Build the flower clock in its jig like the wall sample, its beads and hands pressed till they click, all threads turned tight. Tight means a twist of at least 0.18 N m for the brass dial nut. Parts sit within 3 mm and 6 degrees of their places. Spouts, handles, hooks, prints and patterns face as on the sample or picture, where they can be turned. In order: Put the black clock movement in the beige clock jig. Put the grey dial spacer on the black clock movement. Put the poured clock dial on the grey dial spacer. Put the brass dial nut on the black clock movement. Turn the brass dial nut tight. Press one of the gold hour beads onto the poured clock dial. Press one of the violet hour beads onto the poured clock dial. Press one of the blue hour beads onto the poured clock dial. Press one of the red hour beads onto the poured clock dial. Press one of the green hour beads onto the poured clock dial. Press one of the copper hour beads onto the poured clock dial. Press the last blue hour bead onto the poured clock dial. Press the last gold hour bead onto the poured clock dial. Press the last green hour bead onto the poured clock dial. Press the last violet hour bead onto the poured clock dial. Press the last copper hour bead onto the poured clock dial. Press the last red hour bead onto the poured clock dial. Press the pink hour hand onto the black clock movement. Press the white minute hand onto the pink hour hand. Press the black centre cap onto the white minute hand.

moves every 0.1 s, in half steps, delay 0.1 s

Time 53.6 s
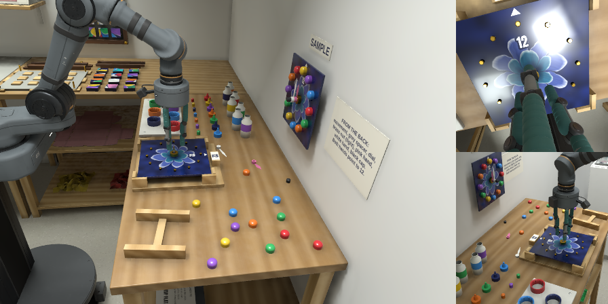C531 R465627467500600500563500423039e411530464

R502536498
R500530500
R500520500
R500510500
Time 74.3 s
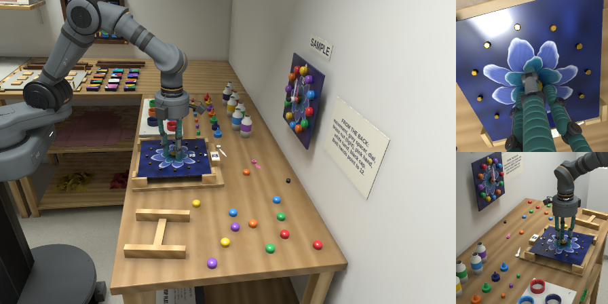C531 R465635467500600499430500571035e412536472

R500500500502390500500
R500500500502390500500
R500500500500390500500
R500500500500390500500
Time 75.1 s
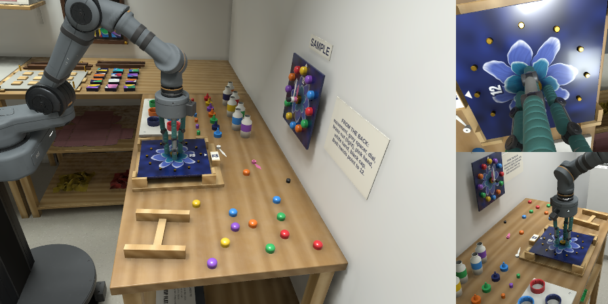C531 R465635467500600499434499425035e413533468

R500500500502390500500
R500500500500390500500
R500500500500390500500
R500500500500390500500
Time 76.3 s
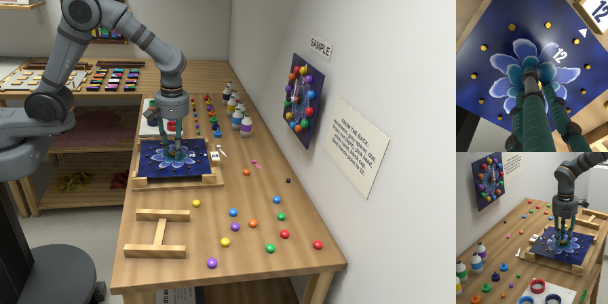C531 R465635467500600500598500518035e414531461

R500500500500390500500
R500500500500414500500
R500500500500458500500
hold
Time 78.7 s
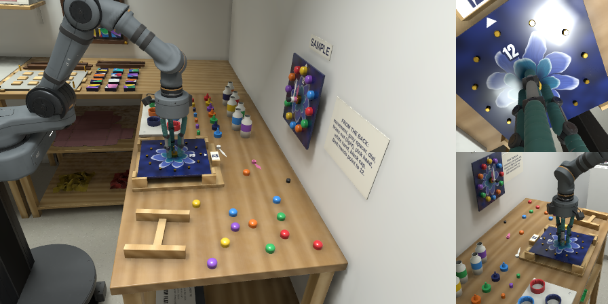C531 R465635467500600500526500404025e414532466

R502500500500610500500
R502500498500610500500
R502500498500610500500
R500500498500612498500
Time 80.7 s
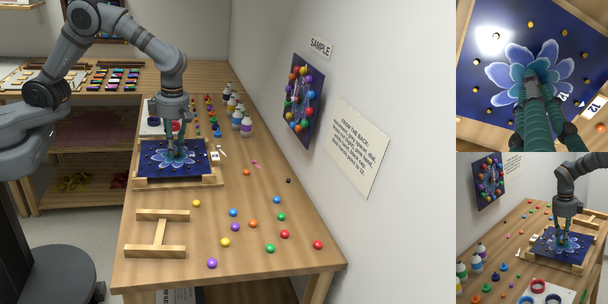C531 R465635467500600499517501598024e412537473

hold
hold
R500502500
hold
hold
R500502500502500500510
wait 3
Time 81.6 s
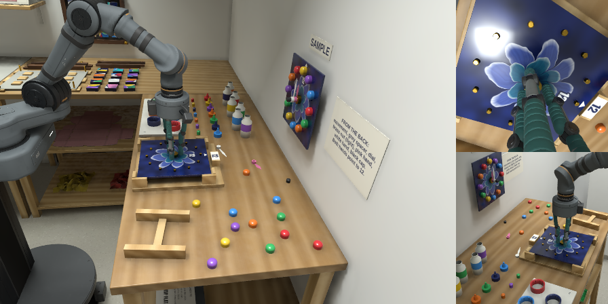C531 R465635467500600500517500598032e412537472

R500500500500476500500
R500500500500436500500
R500500500500408498500
R500500500500398498500e498498500
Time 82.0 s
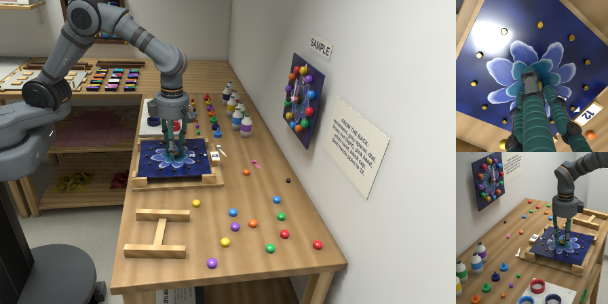C531 R465635467500600500496500600035e412537472

R500500500500396500500
R500500500498396500500
R500500500500396500500
R500498500500396500500
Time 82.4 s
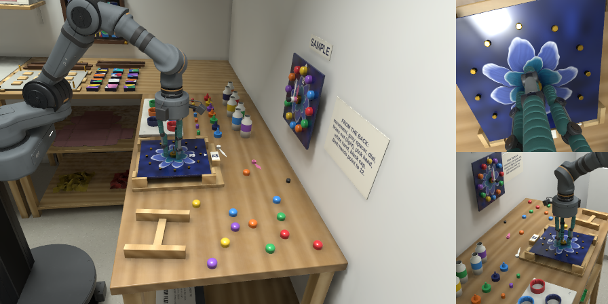C531 R465635467500600500428500569035e412536472

R500500500500398500500
R500500500500398500500
R500500500500398500500
R500500500500398500500
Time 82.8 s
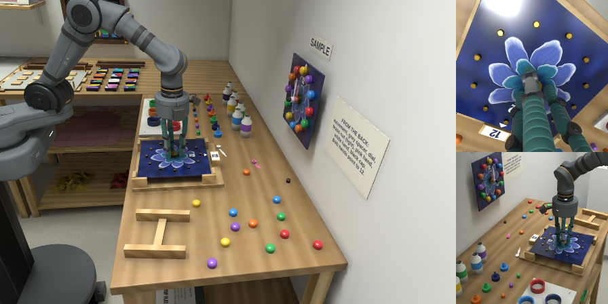C531 R465635467500600500400500509035e413535470

R500500500502396500500
R500500500502396500500
R500500498500396500500
R500500500500398500500
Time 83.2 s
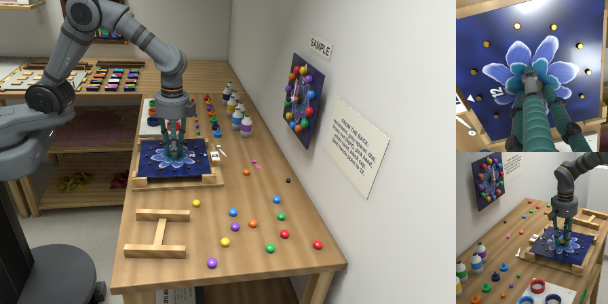C531 R465635467500600500423500437035e413533468

R500500500500398500500
R500500500500396500500
R500500500500396500500
R500500500500396500500
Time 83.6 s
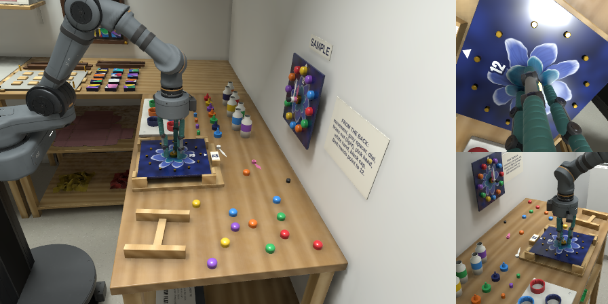C531 R465635467500600499498499400035e414532467

R500500500500398500500
R500500500500398500500
R500500500500398500500
R500500500500398500500
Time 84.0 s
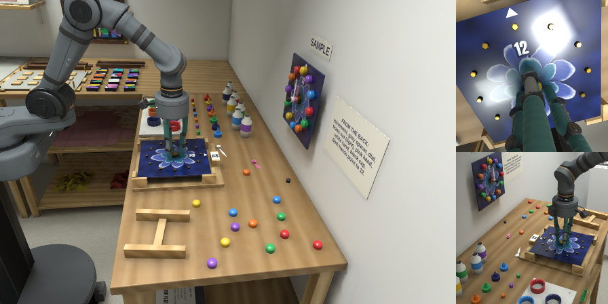C531 R465635467500600499568499427035e414532464

R500500500500396502500
R500500500500396502500
R500500500502396500500e500500494
R500500500502398500500
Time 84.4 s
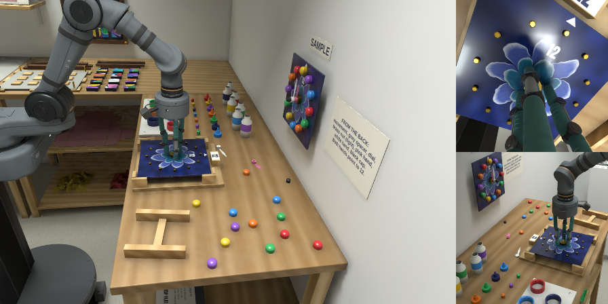C531 R465635467500600499600500495035e415531462

R498500502500398500500
R500500500500396500500
R500500498500420498500
R500500500500460498500
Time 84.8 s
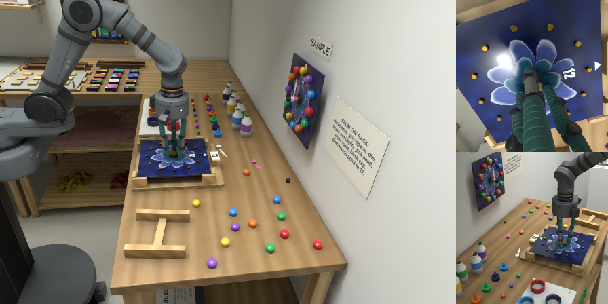C531 R465635467499600500575500566035e415531460

hold
hold
R500500500500502500490
R500500500
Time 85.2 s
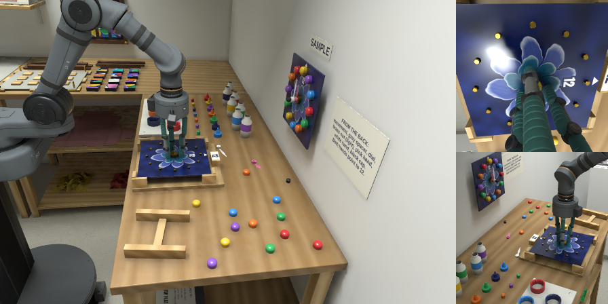C531 R465635467500600500562500578035e415531459

hold
hold
R500500500500524500494
R500500500500568502500
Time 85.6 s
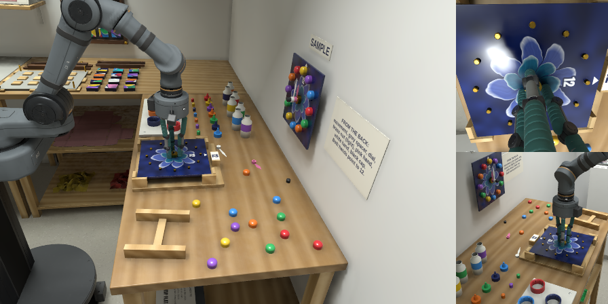C531 R465635467500600500563500578025e415531459

R500500500500598502500
R500500498500608500500
R500500498500610500500
R500500498500608500500
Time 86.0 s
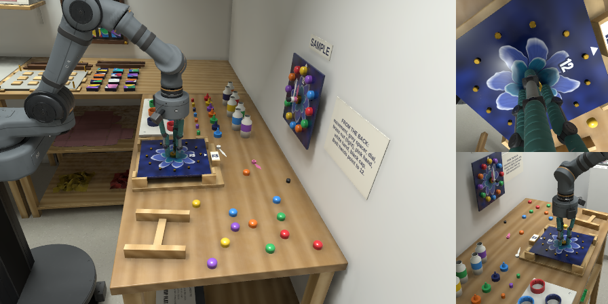C531 R465635467500600500597500526024e415531461

R500500500500608500500
R500500500500608500500
R500500500500610500500
R500500500500610500500
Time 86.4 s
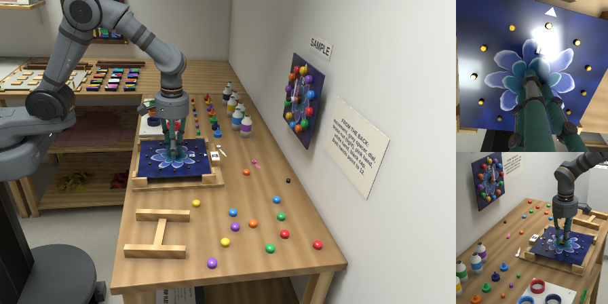C531 R465635467500600500590500457024e414532463

R500500500500608500500
R500500500502608500500
R500500500502608500500
R500500500500610500500
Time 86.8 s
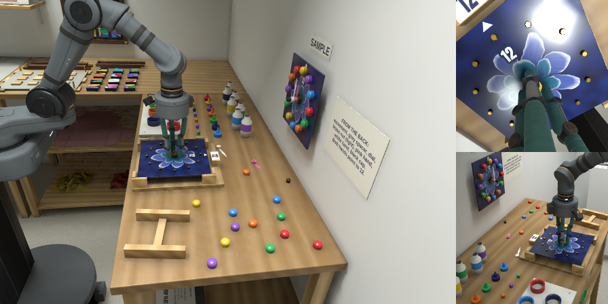C531 R465635467500600500521500402024e414532466

R500500500500608500500
R500500500500608500500
R500500500500610500500
R500500500500610500500
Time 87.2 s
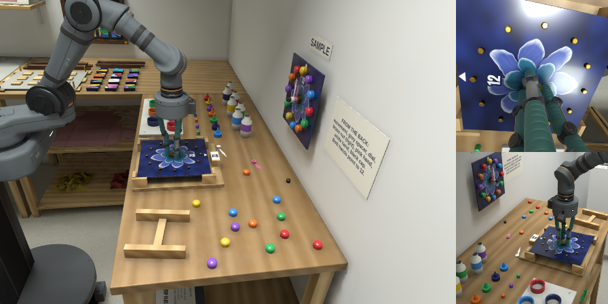C531 R465635467500600500444500417024e413533468

R500500500500608500490
R500500500502608500500
R500500500502610500500
R502500500500608500500
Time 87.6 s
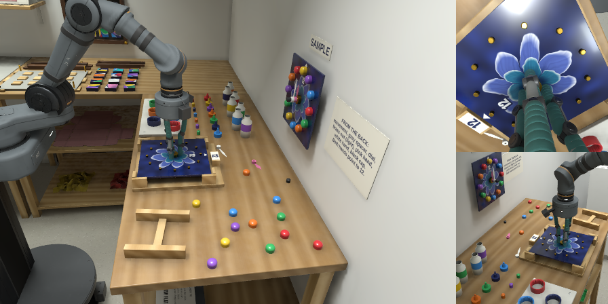C531 R465635467500600500401500484024e413534469

R502500500500584500500
R502500500500544500500
hold
hold
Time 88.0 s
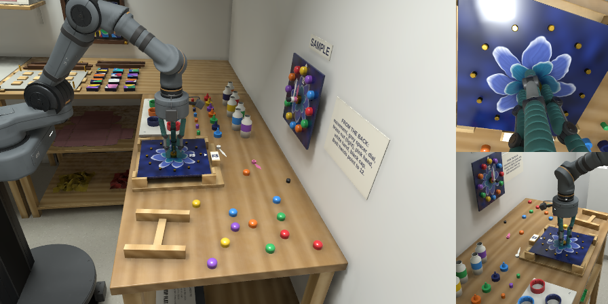C531 R465635467500600500408500539024e413535470

R502500500500502500510
hold
hold
hold
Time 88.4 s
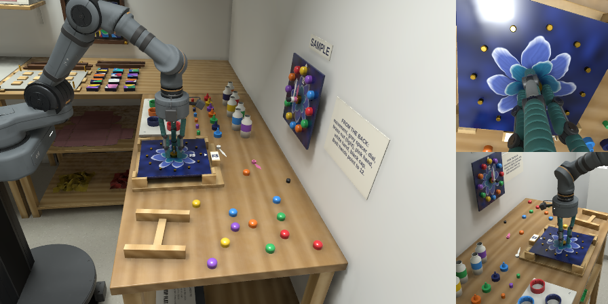C531 R465635467500600500409500541030e413535470

R500498500
R500486500500496500500
R500470498498490500500
R500452496496480500500
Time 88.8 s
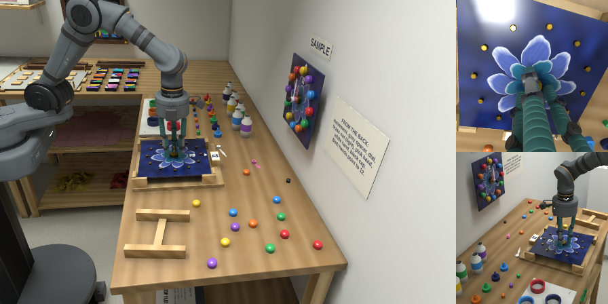C531 R465634467500600500409500541034e412535470

R503444492494470500508
R514454473494464500500
R525476452494462500500
R534494436494462500500
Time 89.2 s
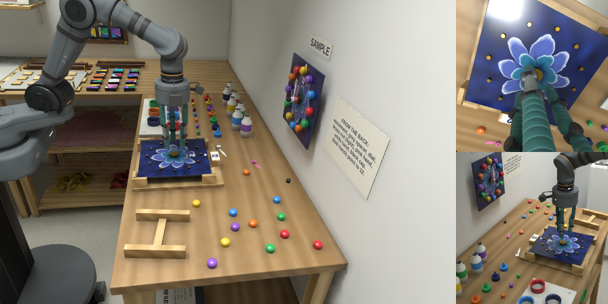C531 R466624464500600496402501522042e410532469

R536504430494462502500
R538508430494462500500
R538512430494462500500e530518470
R538512428492462500500
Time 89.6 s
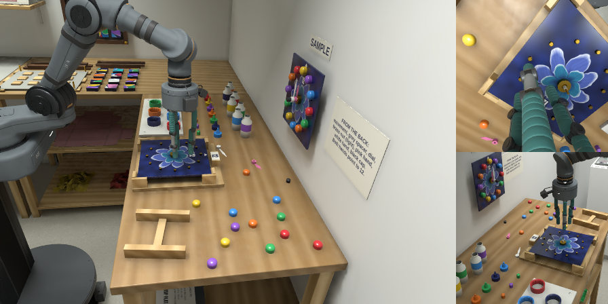C531 R473623452501600492400500497042e417534462

R538512430492462499500
R538512428494462498500
R538512428494462498500
R538512430494462498500
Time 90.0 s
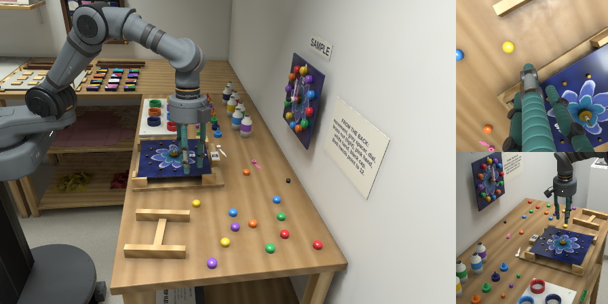C531 R482626434504599488406499465042e423539454

R538512430492462499500
R538512430492462499500
R538512430494462500500
R538512430494464500500
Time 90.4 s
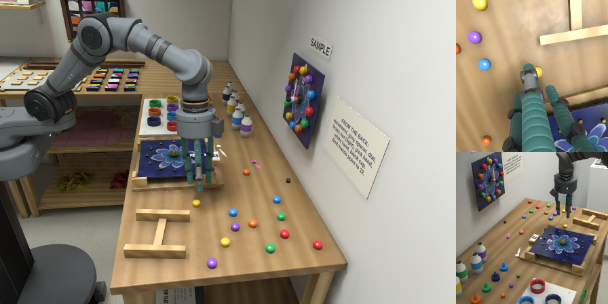C531 R490629419507598484420496440042e429543445

R538512428494464498500
R538512430494462498500
R538510430492462499500
R540512429492462499500
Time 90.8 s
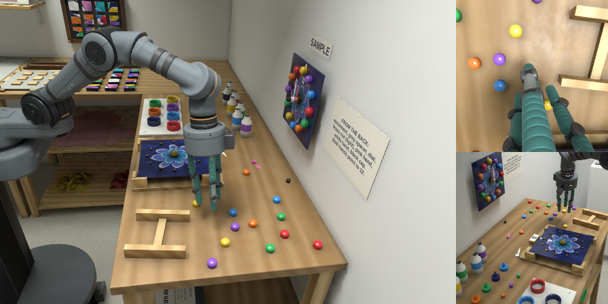C531 R498632404511598483440493421042e435549435

R538512432494462498500
R536512436494464498500
R532512442494468498500
R522516463496478498500
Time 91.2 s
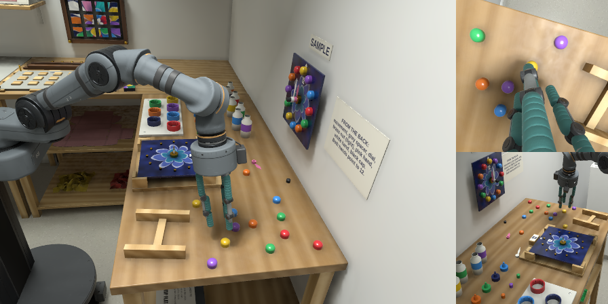C531 R506634389516597482464488407042e440557423

R511520481
R504514494
R502506498500500500500
hold
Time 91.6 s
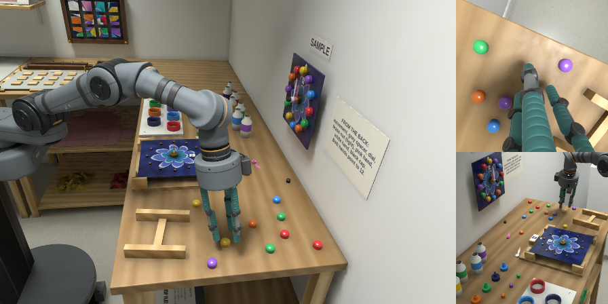C531 R509638384518597482473487404042e441561419

hold
hold
R500514502
R502528504
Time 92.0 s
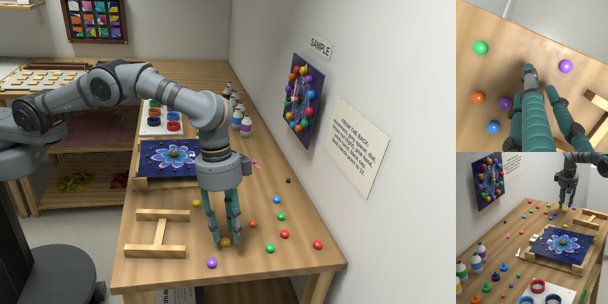C531 R509638384518597482474487404042e442562419

R502534504
R502526502
R500516500
hold
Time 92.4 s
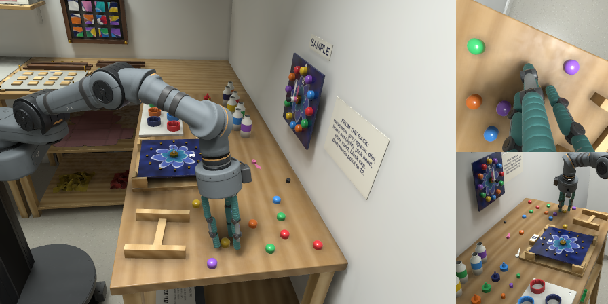C531 R510644384518597482473487404042e443564419

hold
hold
R500500500500500498484
hold
R500500500500500500500
